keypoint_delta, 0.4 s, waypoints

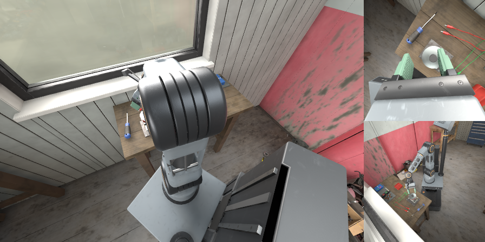R -197 448 443, -52 84 16, 33 2 94, 56. Base. Head -55 53. Camera 1470, 0 80 59, 100 0 0

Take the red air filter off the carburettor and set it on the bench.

R498531500507505503508502502 B500500500 E501500
